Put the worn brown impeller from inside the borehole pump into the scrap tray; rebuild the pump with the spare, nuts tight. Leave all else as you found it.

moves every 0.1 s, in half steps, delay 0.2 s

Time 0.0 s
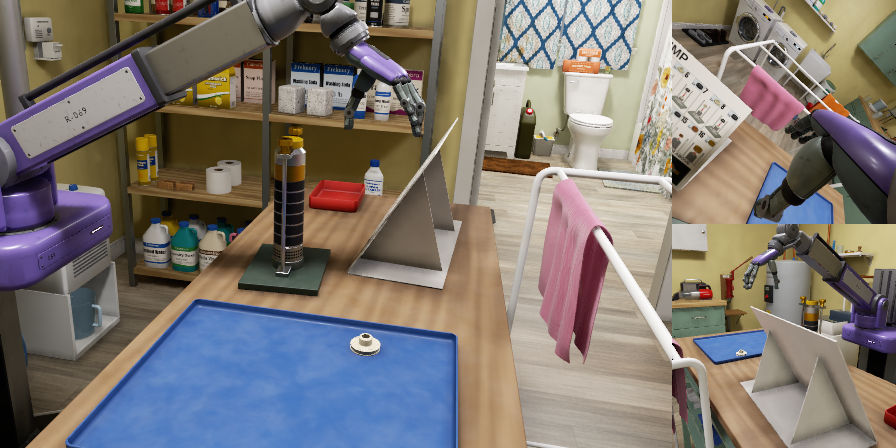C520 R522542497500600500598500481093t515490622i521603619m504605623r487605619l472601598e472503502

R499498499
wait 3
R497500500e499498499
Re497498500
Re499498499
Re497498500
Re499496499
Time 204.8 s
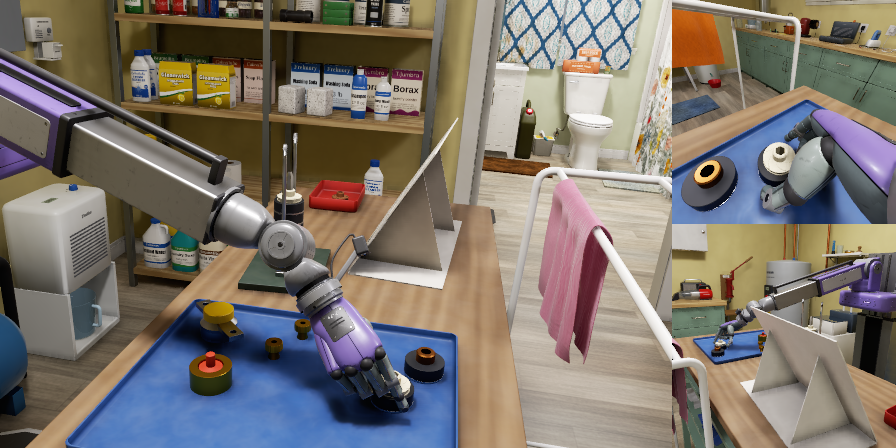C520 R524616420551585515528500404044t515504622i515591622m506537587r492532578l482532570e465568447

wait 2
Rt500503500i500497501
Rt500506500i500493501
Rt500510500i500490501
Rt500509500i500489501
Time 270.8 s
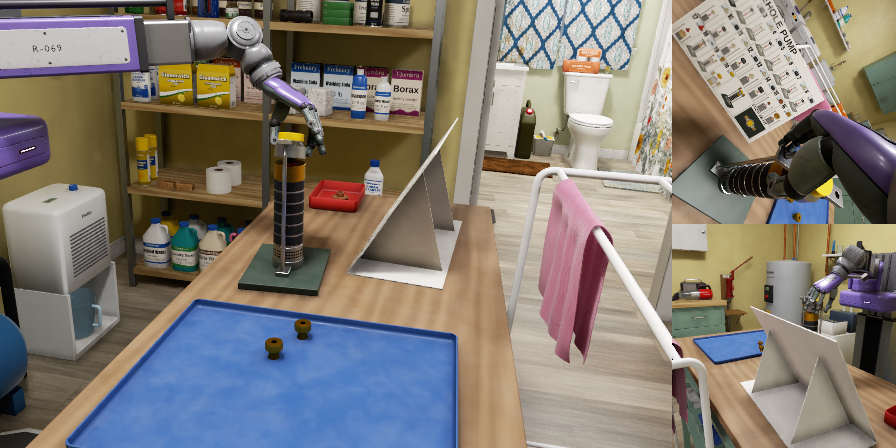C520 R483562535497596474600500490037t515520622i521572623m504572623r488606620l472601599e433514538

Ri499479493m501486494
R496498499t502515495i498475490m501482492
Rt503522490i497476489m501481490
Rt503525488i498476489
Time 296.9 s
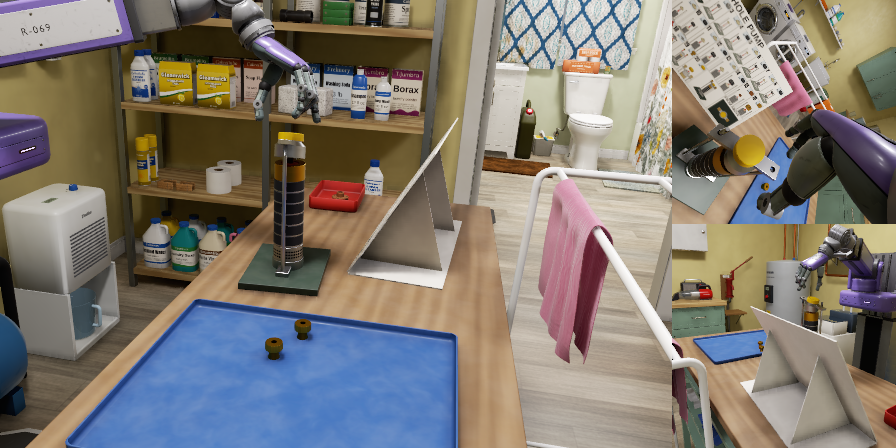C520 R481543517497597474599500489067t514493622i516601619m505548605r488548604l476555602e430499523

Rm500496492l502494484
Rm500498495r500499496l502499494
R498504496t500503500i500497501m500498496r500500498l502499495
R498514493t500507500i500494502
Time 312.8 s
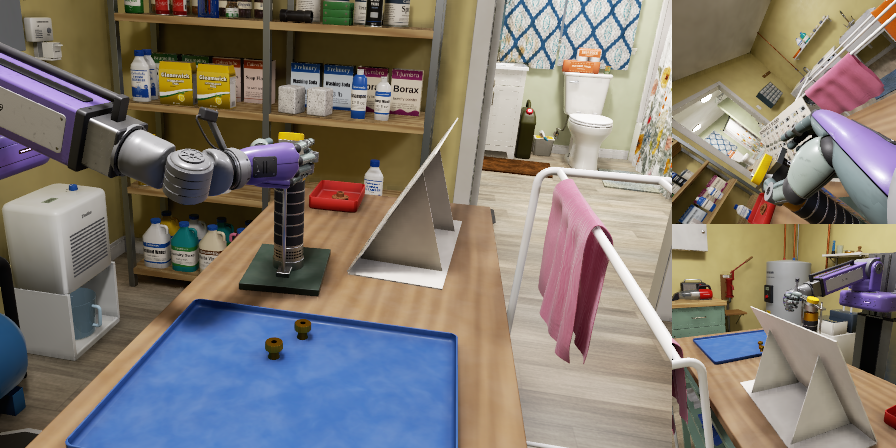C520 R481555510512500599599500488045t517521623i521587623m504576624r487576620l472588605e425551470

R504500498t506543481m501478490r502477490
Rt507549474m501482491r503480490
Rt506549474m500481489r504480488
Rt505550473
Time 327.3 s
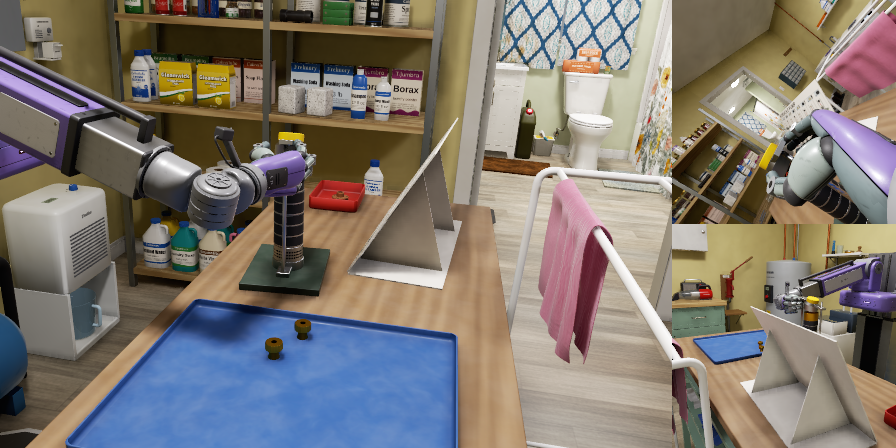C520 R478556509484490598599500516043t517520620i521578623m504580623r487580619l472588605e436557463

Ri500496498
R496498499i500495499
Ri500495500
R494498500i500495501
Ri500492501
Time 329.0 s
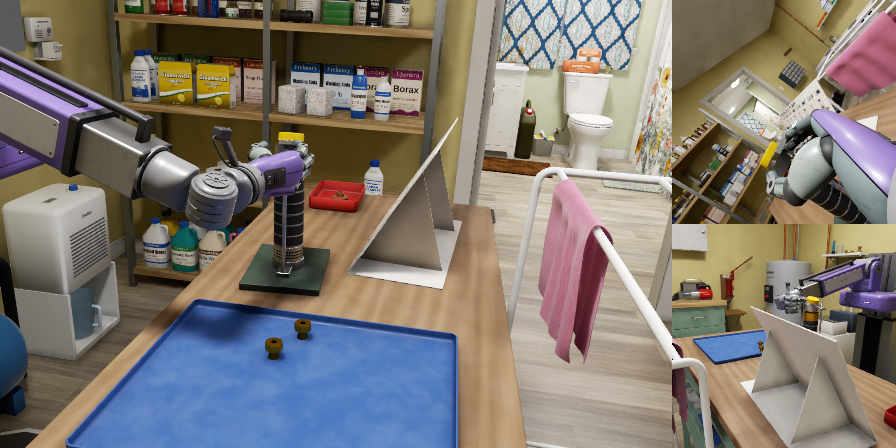C520 R478556510484490598599500516045t517520620i521582622m504580623r487580619l472588605e435557464

Ri500490501
R494498500i500489500
Ri500486499
Ri500484498
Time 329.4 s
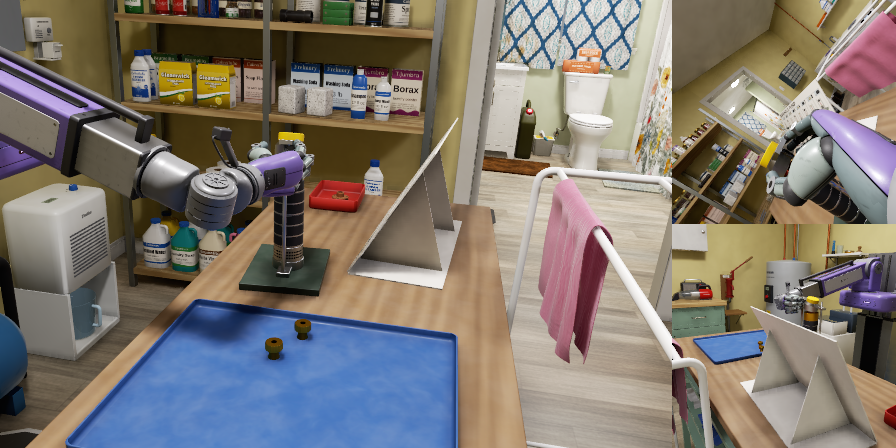C520 R478556509485490598599500515044t517520620i521579624m504580623r487580619l472588605e435557463

Ri499482497
Ri499484497
hold
R497496500i499484497
R504498498i499483497
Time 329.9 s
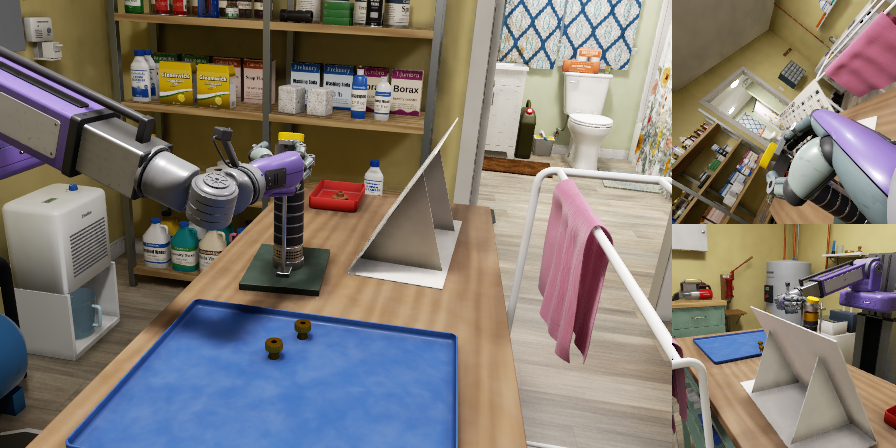C520 R478556509485490598599500515043t517520620i521577623m504580623r487580619l472588605e435557464

Ri499483497
R499498499i500486498
Ri501490499
Ri501493500
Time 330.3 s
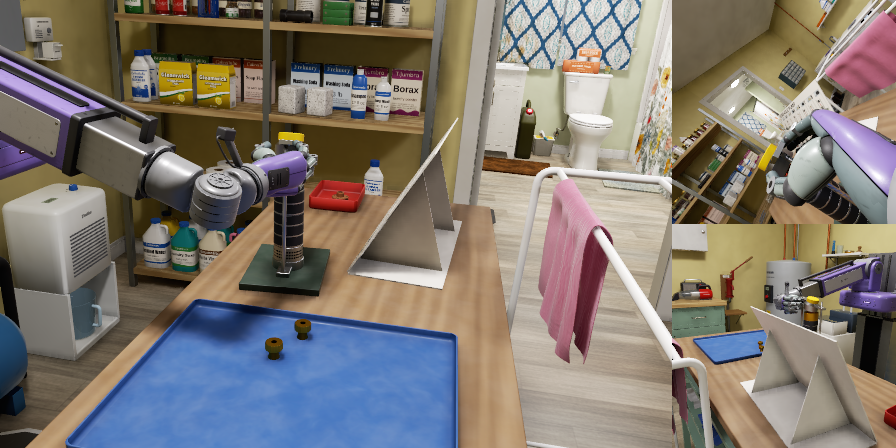C520 R479556510484490598599500516041t517520620i521572622m504580623r487580619l472588605e436557464

Ri501497501
R493498499i500500501
R489498500i500502500
R489496500i499503499
Ri499506499
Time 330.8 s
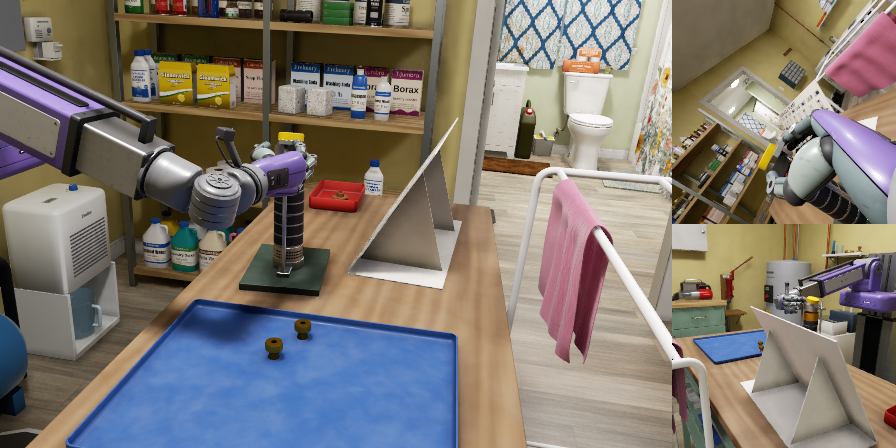C520 R478556509485490598599500516043t517520620i522577624m504580623r487580619l472588605e436557463

Ri498504498
Ri499498498
Ri500495500
hold
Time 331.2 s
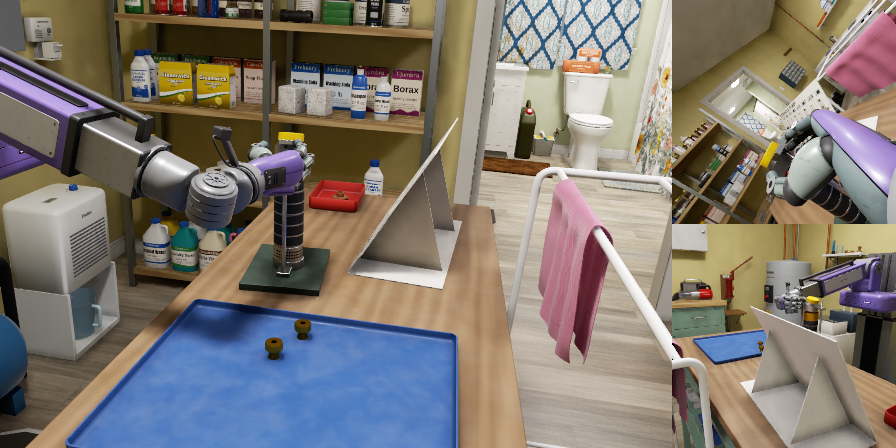C520 R478556509484490598599500516045t517520620i520581622m504580623r487580619l472588605e435557464

Ri502491501
Ri502488501
hold
Ri500487500
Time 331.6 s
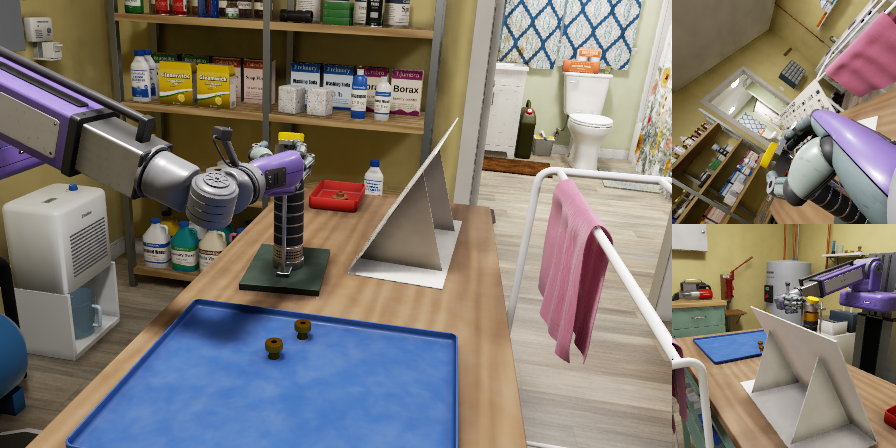C520 R478556509485490598599500516043t517520620i522578623m504580623r487580619l472588605e435557463

Ri499487499
Ri498495499
R493498502i497507499
R492498500i497512498
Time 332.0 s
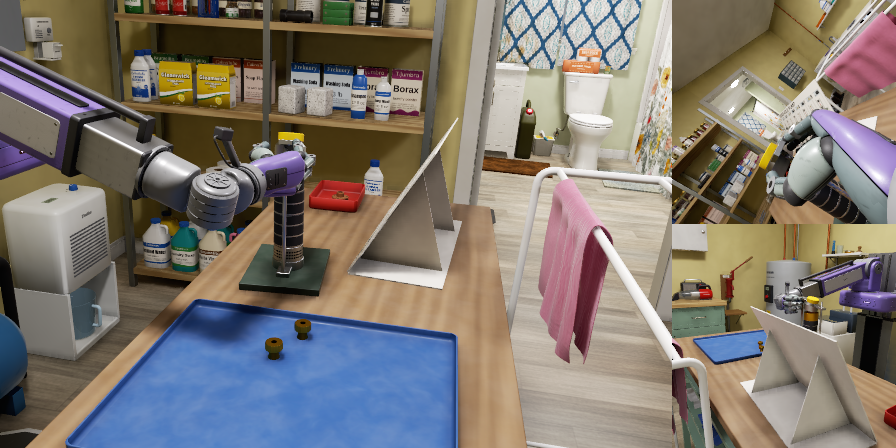C520 R478556509485490598599500515042t517520620i522576624m504580623r487580619l472588605e435557463

R492498500i498511497
Ri500500499
Ri502492501
Ri502490501
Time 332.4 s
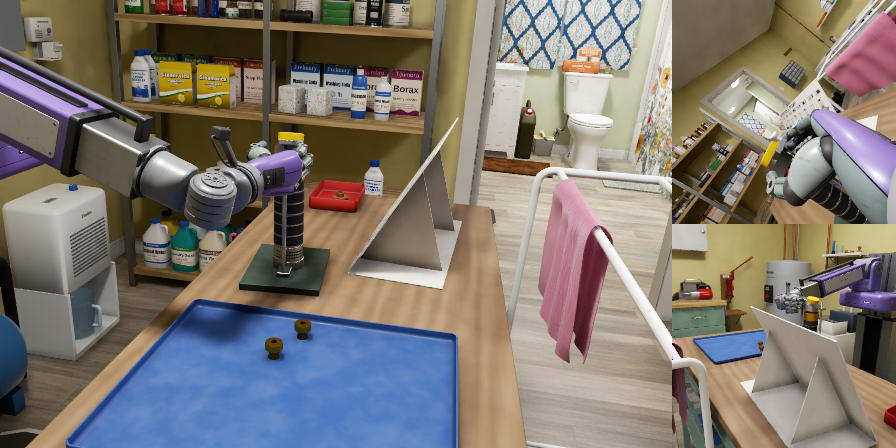C520 R477556510484490598599500516048t517520620i519587621m504580623r487580619l472588605e435557464

Ri501493501
Ri501490500
Ri501486500
Ri501483499
Ri500482499
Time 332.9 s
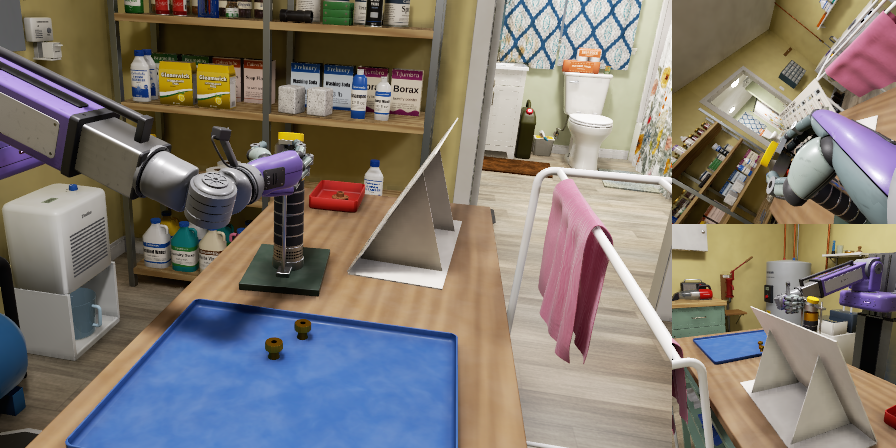C520 R477556509484490598599500516044t517520620i521580623m504580623r487580619l472588605e435557464

Ri499480498
Ri498480497
Ri498484497
Rt499499501i499497499m500498500r500498500l500495502
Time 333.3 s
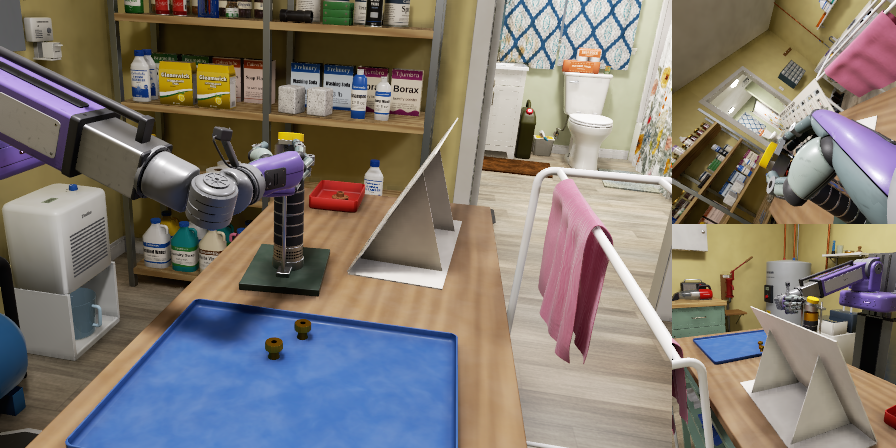C520 R478556509485490598599500515043t517520620i522576624m504580623r487580619l472588605e435557464

R498496493t498493502i500506499m500502500r500502500
R508496480t499490502i500510499m500505500r500506500l500499500
R513496466i500510499m500506500
R512496459i500505500
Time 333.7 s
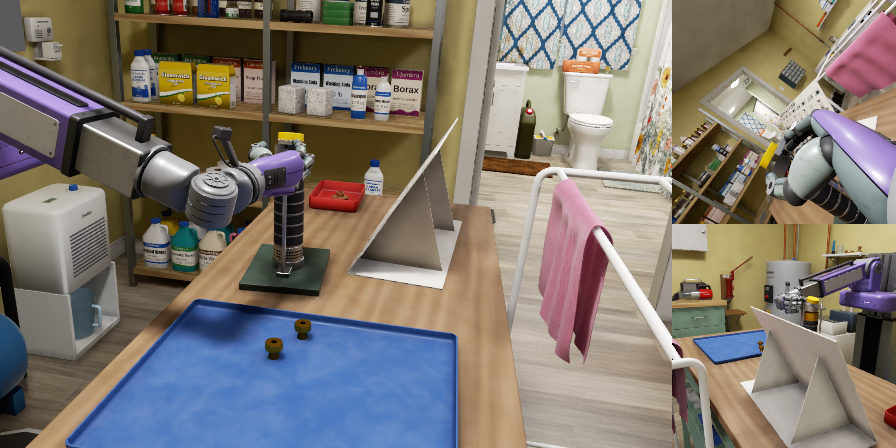C520 R478556508484490598599500516052t515515622i521582623m504581623r487582619l472584606e436557462

R505496469t500498500i500500501
R500496486i500498501
hold
hold
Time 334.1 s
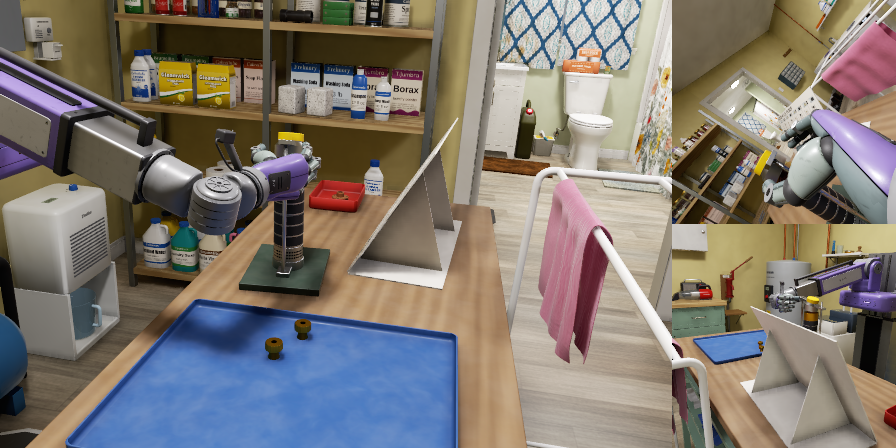C520 R480555502484490598599500516060t515510622i521586623m504585623r487586619l472586605e438557457

R499498499
Rt500499500i500501499m500499500
Rt500494501i499506499m500488498r500492499l501498500
Rt500487501i497513497m500472490r501470492l503482501
Rt500483500i495516496m501461476r502456477l506460491
Rt500486499m502465469r503459467l509453473
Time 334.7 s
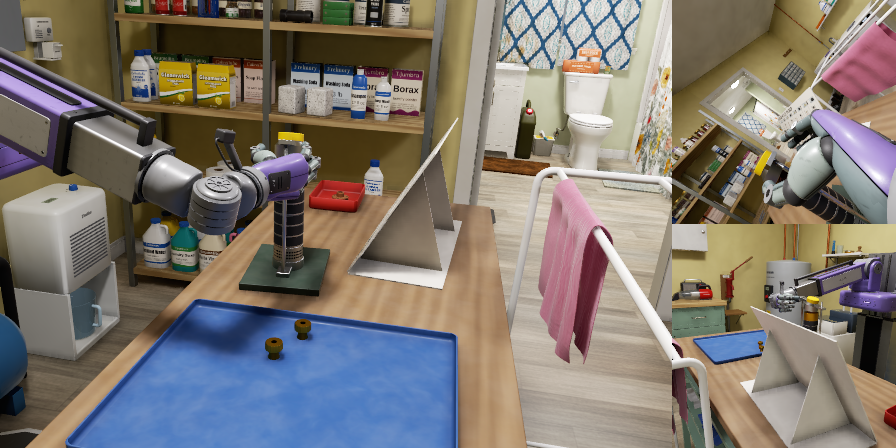C520 R480555502484490598599500516062t515507623i520589623m504578622r487581619l472584606e438557457

Rm502481480r503475471l507465466
Ri499502499m501493491r501489480l505485474
Rm501496493r501496492l502497490
Rt500501500m500497494r501498494l501499495
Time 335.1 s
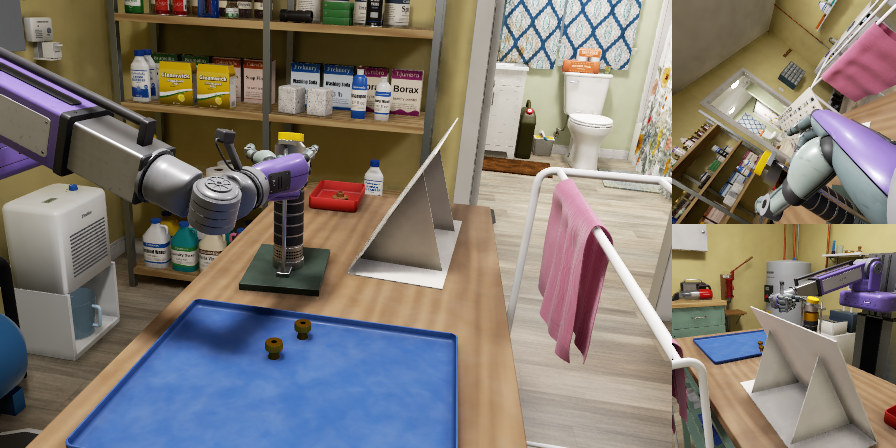C520 R480555502484490598599500516065t515491622i516603619m506539593r491534585l480534579e438557457

R499492499496500499500t500505500i500497501r501499497
R498484496490500493500t500508500i500494502l501500498
R498470493481498488500t500510500i500491503
R497460492474498484500t500511500i500492502
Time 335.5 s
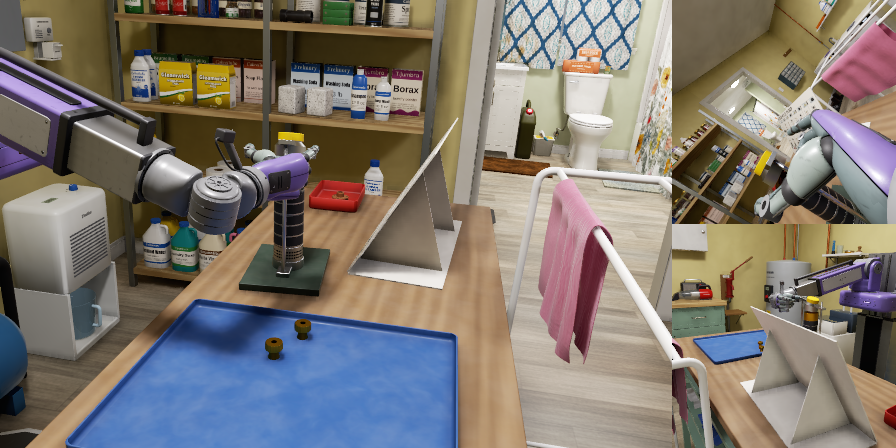C520 R480554502484492598599499516060t515494622i516602619m506536587r492531579l481532571e438554457

R496452490468498481500t500511500i500493502
R496450490467496479500t500511500i500492501
R497452494466494481500t500509500i500492501
R499460501466494481500t500507500i500491501
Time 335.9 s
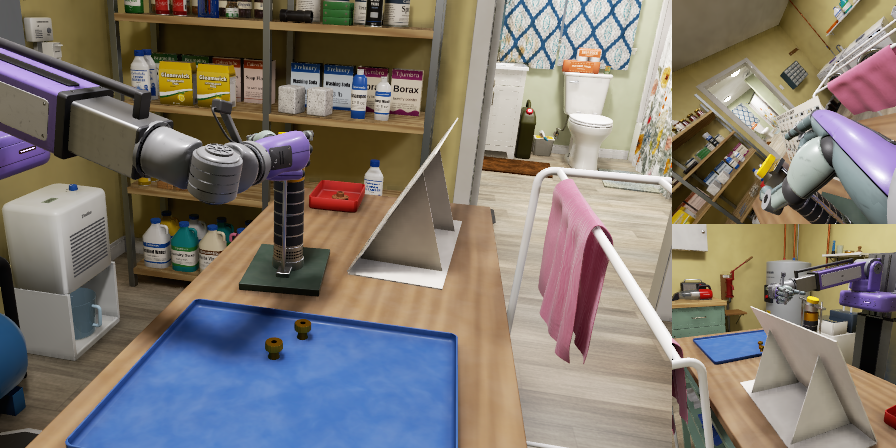C520 R480547500483513598598491518042t515507622i516592622m506536587r492531578l482532571e439541455

R500468508466492481500t500505500i500492501
R500476514466490481500t500502500i500493500
R500480517466490484500t501511498i502477498m500499497r500499497l501500498
R500482520466490484500t500494500i499500500m500500499r500500499l501500500
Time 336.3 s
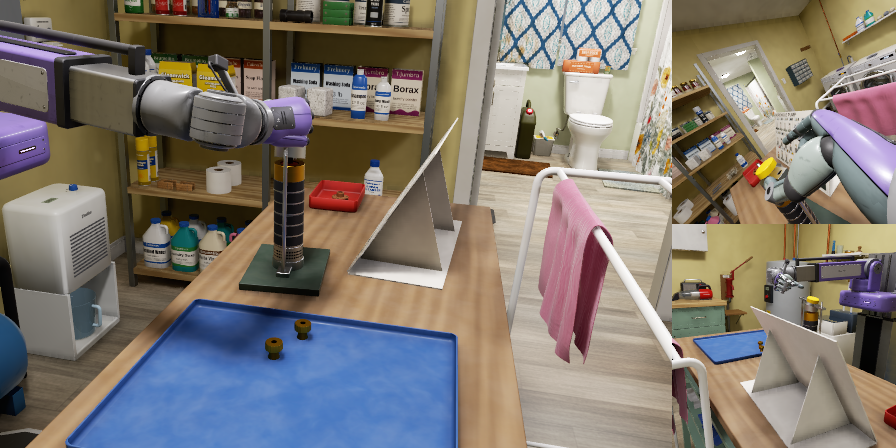C520 R480541501481539590595484526028t515515622i516581623m506536587r492531578l482532571e440527456

R499482521466490484500t500496500i499504500l500500501
R499482521466488484500t499497501m500501501
R499482521466488484500l500500501
R500482520464488482500m500500501
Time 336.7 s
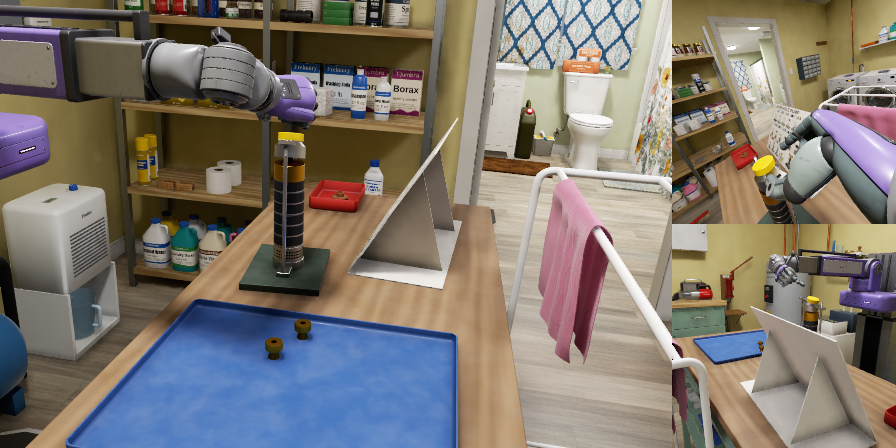C520 R480539504481561577591481538028t515514622i515577623m506536586r492531578l482532570e442515462

R499486521466488484500
R499488524466486484500
R498490528466484484500
R498492531467484485500
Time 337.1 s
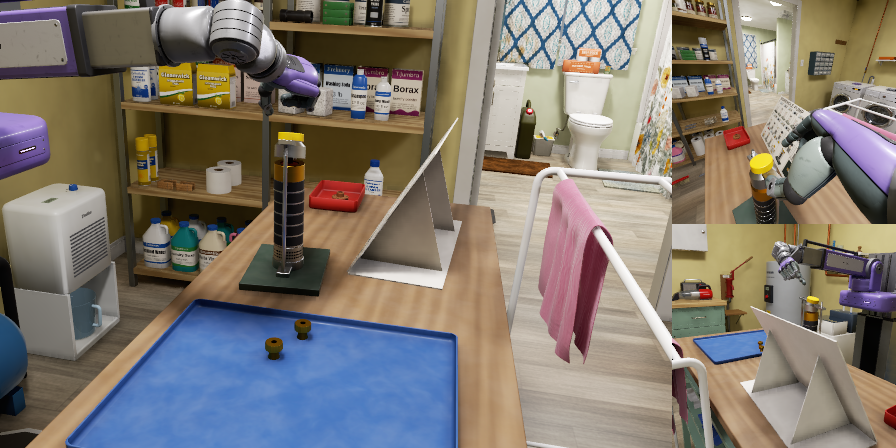C520 R481536508483580557585482550026t515517622i515579623m506536587r492532578l482532571e443505470

R496494533467482485500
R499494533467482485500
R498496531469482487500
R498496531469482487500
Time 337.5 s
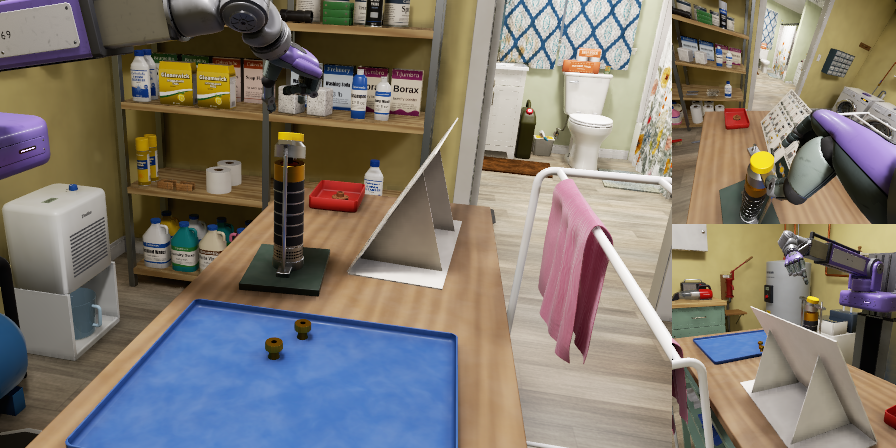C520 R481536514487593535576487564026t515517622i515579623m506536587r492532578l482532571e444498481

R496496533467480485500
R498496534467480485500
R497498535469480487500
R495498534469480487500
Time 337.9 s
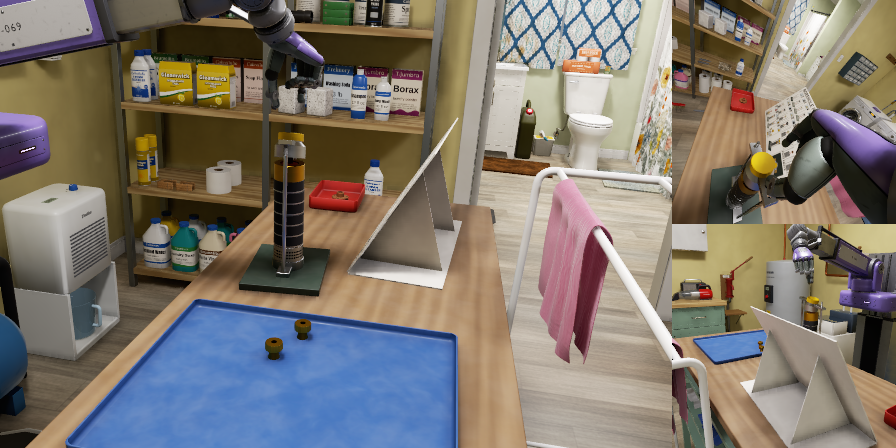C520 R481536520494599511566496575026t515517622i515579623m506536587r492532578l482532571e444493494

R494500533469480487500
R492504534469480489500
R492506537469478489500
R491506538469476489500
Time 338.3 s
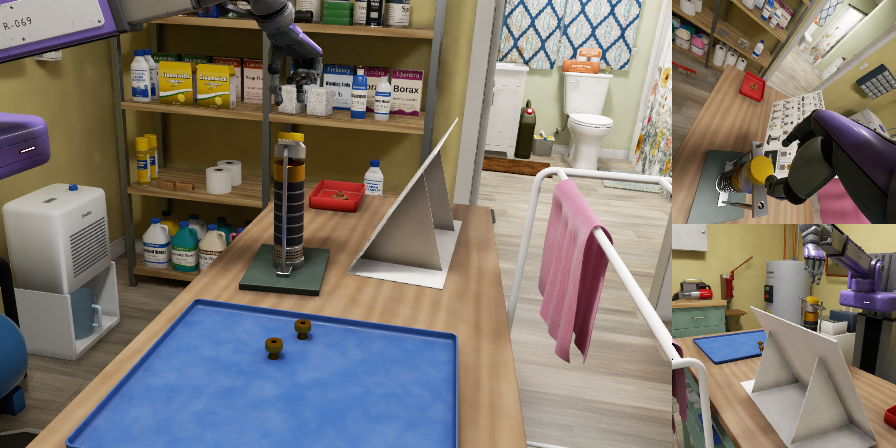C520 R481536526503599488555509583026t515517622i515579623m506536587r492532578l482532571e443490507

R489508537469476489500
R491508536469478492500
R491508536469478492500
R491508536470476491500
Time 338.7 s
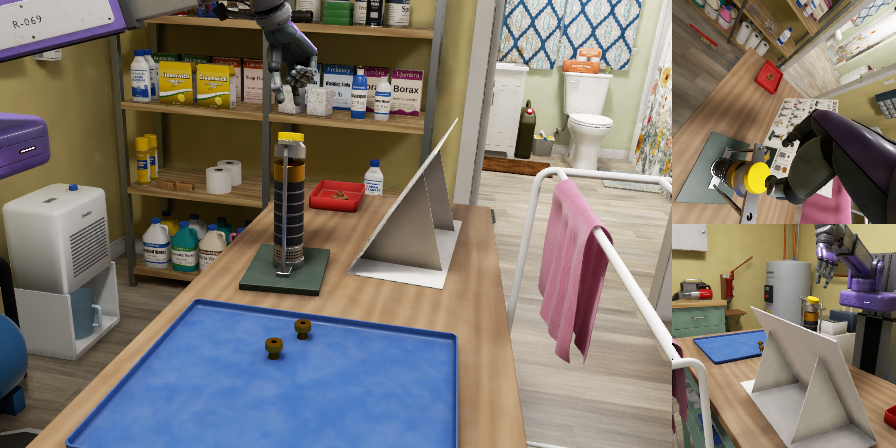C520 R479538534513594467542525588026t515517622i515579623m506536587r492532578l482532571e441490521

R488510536469476489500
R489510534469476489500
R489512531467476491500
R488514527467478494500
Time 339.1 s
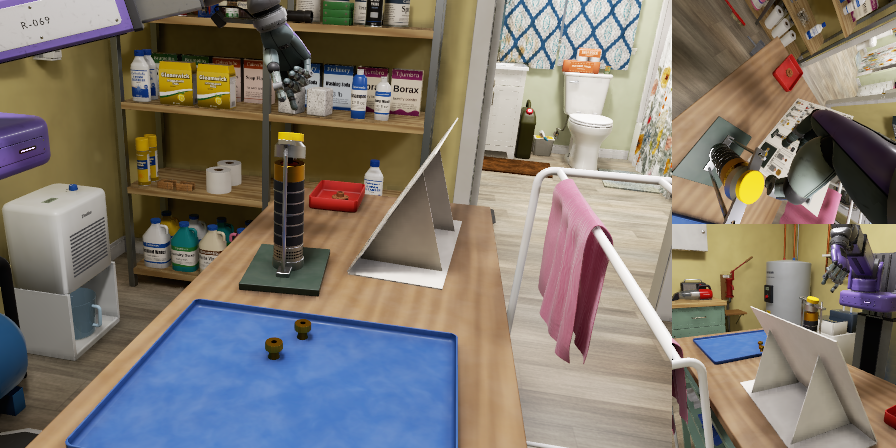C520 R478540541526583450529542586026t515517622i515579623m506536587r492532578l482532571e437492535

R486516520467480494500
R486518514466480495500
R487520510466478495500
R487524507467478496500
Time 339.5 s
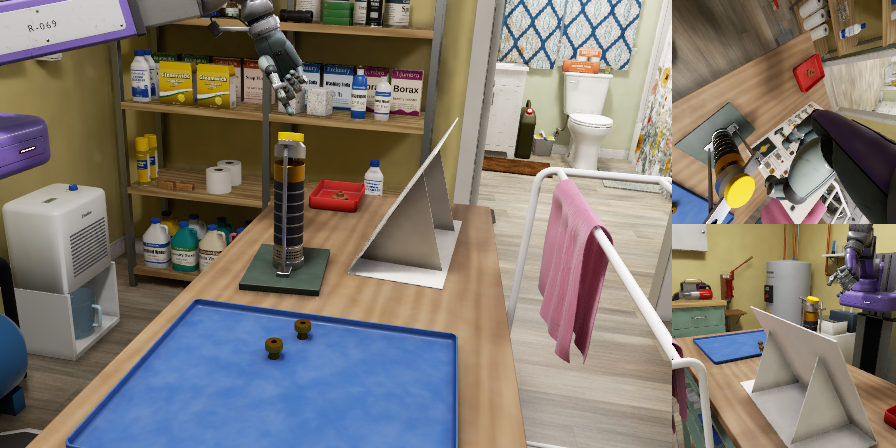C520 R477542545537570439520558579026t515517622i515579623m506536587r492532578l482532571e434495544

R487522507467480496500
R486522506466480495500
R489522506465480497500
R492526503465482497500
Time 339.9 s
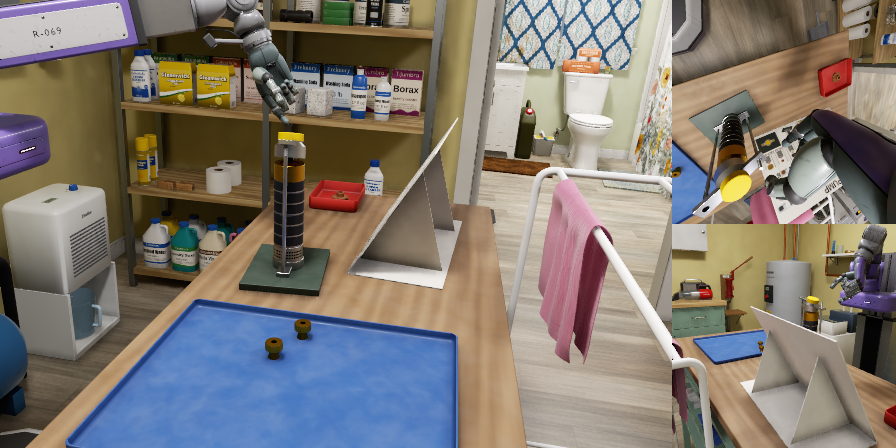C520 R475547547550551430511577563026t515517622i515579623m506536587r492532578l482532571e428503554

R497526497466484498500
R501526493470486499500
R507524487472488501500
R510526484470490499500
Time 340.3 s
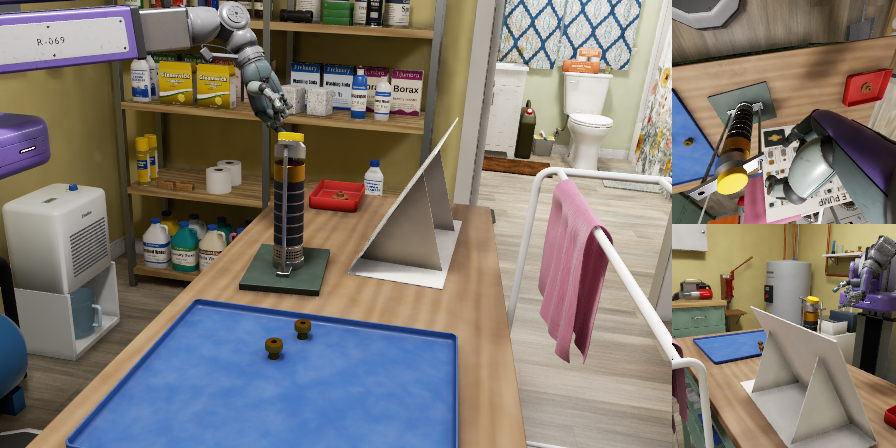C520 R474551547560532427505590543026t515517622i515579623m506536587r492532578l482532571e425512560

R510522484475492501500
R508516489480494500500
R504510493489496500500
hold
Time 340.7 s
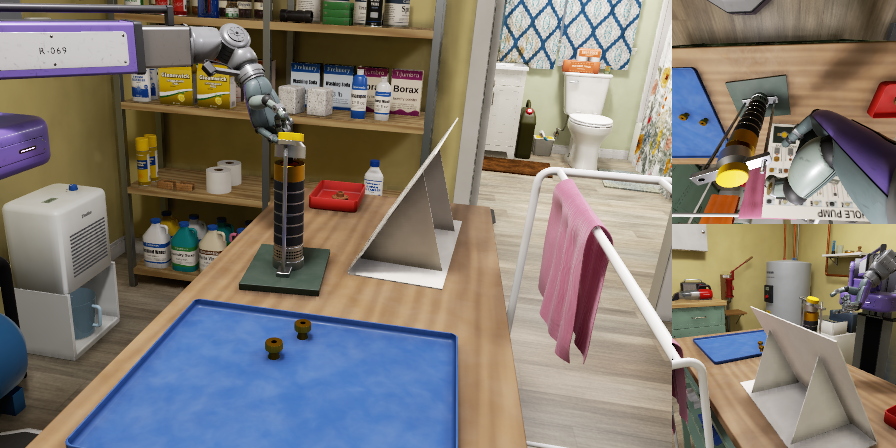C520 R477556545565518426503597526026t515517622i515579623m506536587r492532578l482532571e425520563

hold
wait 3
R498498496
R500498494
hold
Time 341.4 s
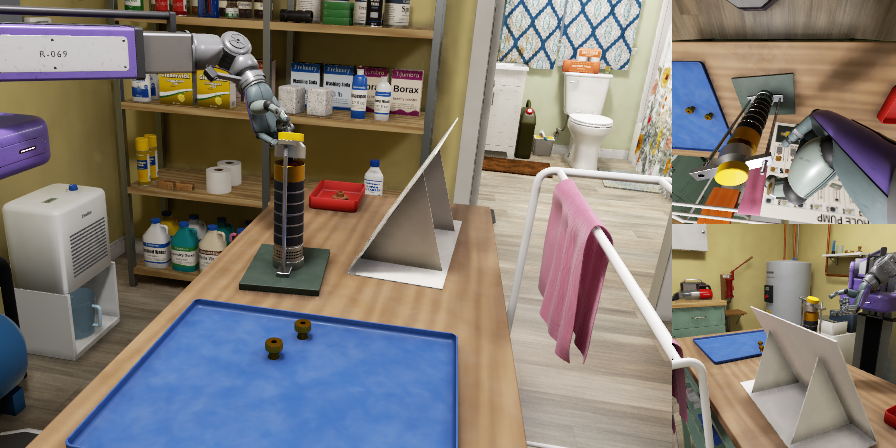C520 R477557544566515426503597523026t515517622i515579623m506536587r492532578l482532571e425521563

hold
hold
R504500490
R511502483
R516504477
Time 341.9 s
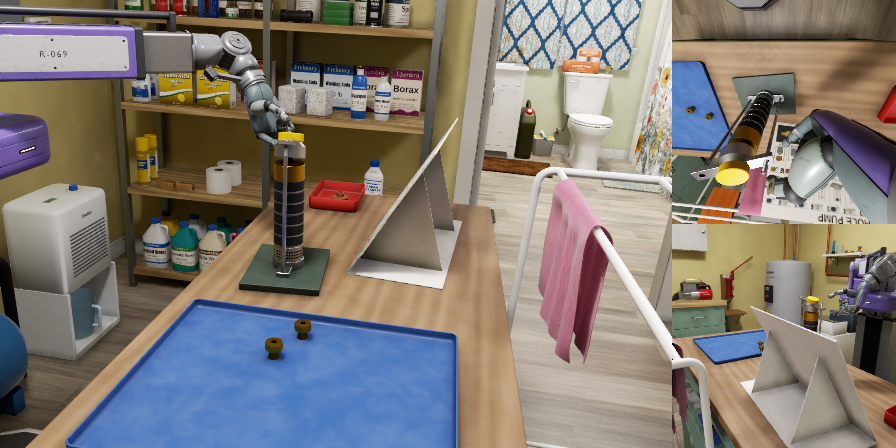C520 R477557544566515426503597523026t515517622i515579623m506536587r492532578l482532571e426521562

R518504478
R515502478
R512502481
R507500487
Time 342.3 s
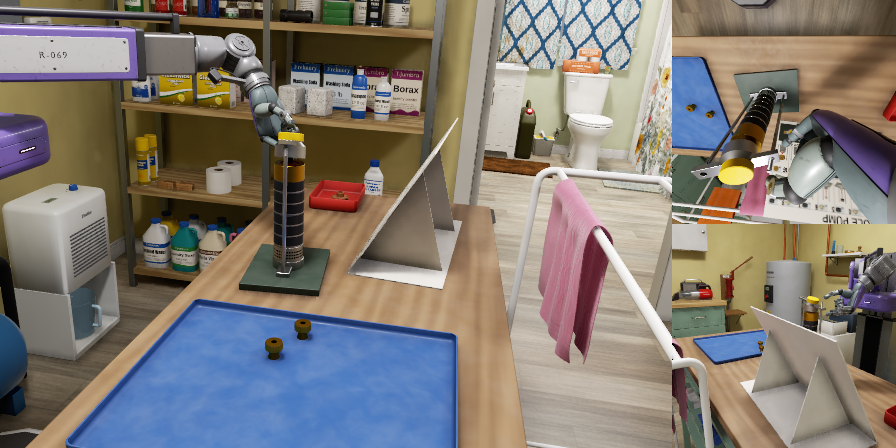C520 R481558540566515426503597523026t515517622i515579623m506536587r492532578l482532571e429522559

hold
hold
hold
Rt500502500i500496500
